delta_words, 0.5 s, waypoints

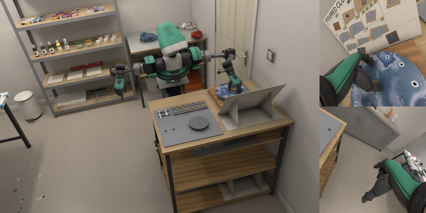R -409 1069 1648, 0 100 0, -14 0 -99, 70, tips 15 -12 123, 16 102 125, 6 44 74, -10 40 66, -22 39 60. L 448 1167 1702, -1 100 0, -53 -1 85, 70, tips 19 -2 124, 24 -87 125, 6 -87 125, -10 -40 66, -21 -39 59. Base. Camera 1246, -7 59 81, 99 12 0

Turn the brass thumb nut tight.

R right 0 close 1t500500500i500503499m500500500r500500500l500500500 L right 6 away 13 tipaway 0 close 2t492497500i500500500m500500500r500500500l500500500 B500500500
